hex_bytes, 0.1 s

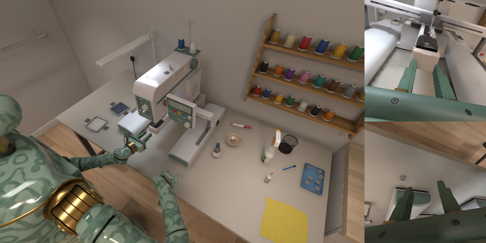R -86 892 414, -4 88 48, -100 0 -7, 44. L -216 864 686, 53 17 83, 85 -2 -53, 30. Base. Camera 1014, -1 74 67, 100 1 0

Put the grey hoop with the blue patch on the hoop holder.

8008008008008008009A68058057F0800800800BA2800800800
